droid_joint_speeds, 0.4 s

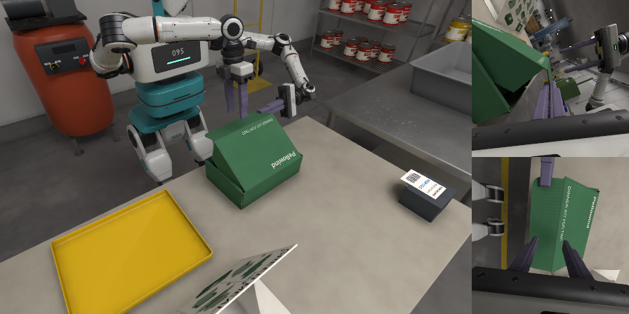R joints 124 5 -105 75 -61 85 -25, 489 14 242, 13 0 -99, 99 -1 13, 56. L joints 73 63 -93 87 2 65 -37, 468 148 177, 2 -100 0, -28 -1 96, 2. Torso joints 283. Base. Camera 1111 -498 734, -59 48 -65, 63 78 1

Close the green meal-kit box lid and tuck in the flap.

[-0.11, -0.38, -0.04, -0.32, 0.02, -0.06, -0.01, 0.56, 0.08, 0.08, -0.11, -0.12, 0.03, 0.19, -0.09, 0.85, -0.002, 0.000, 0.000, 0.000]
